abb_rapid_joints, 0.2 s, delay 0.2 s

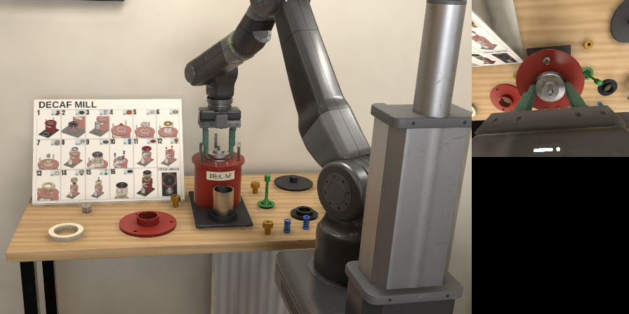R joints -27 43 76 0 61 28, 581 191 160, 0 0 -100, -1 -100 0, 58. Torso joints 491. Base. Camera -926 435 652, 93 -18 -32, -18 -98 3
MoveAbsJ [-26.9,42.9,75.6,-0.1,61.3,27.7], vmax, fine, tool0;
g_MoveTo 58.2;
Set_torso [490.9];
Set_base [0.0,0.0,0.0];

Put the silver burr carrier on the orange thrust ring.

MoveAbsJ [-26.9,43.0,75.6,-0.1,61.4,27.7], vmax, fine, tool0;
g_MoveTo 68.2;
Set_base [0.1,-0.1,0.0];
